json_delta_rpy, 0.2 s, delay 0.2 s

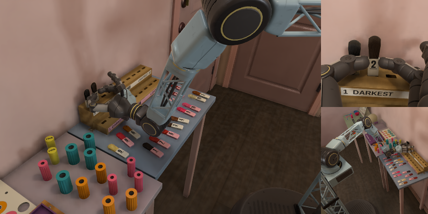R 954 -37 921, 93 -36 2, -36 -93 8, 15, tips 0 -21 158, 30 96 176, 0 17 160, -30 95 176. Camera 582 703 1464, 13 -79 -60, -98 -19 5

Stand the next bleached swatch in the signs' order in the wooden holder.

{"arm": {"position": {"x": -1.0, "y": 0.2, "z": -2.3}, "rotation": {"roll": -0.3, "pitch": 0.1, "yaw": 0.0}, "grip": 0.00}}
